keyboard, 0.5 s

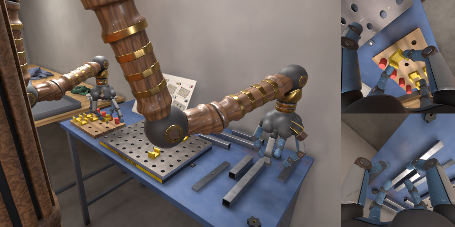R 363 449 666, 0 100 0, -74 0 67, 59, tips 0 -40 179, 39 0 179, 0 40 179, -40 0 179. L -352 506 1142, 0 100 0, -51 -1 -86, 41, tips 0 32 178, 116 0 177, 0 -28 179, -116 0 177. Base. Camera 1454, 0 39 92, 100 -1 0

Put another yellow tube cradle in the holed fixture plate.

L> d80 f1 s3 e3 x14 ring 2 0 1
